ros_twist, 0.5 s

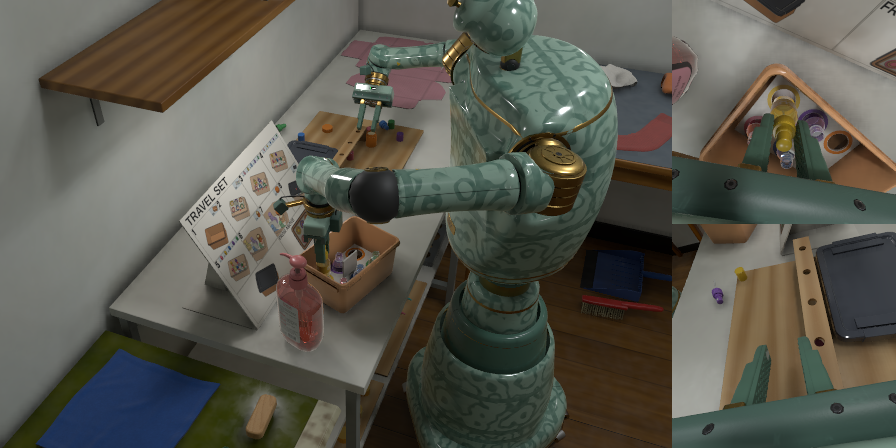R 259 -507 886, 32 72 -61, 91 -41 -1, 30. L 450 21 889, -1 1 -100, -37 -93 0, 22. Base. Camera 559 1159 1898, -10 -77 -63, -99 14 -2

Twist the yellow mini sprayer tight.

right_twist: {linear: {x: -0.074, y: -0.196, z: -0.037}, angular: {x: -0.27, y: 0.10, z: -0.07}}
right_gripper: {position: 0.024}
left_twist: {linear: {x: 0.000, y: 0.000, z: 0.000}, angular: {x: 0.00, y: 0.00, z: 0.00}}
left_gripper: {position: 0.013}
cmd_vel: {linear: {x: 0.000, y: 0.000}, angular: {z: 0.000}}
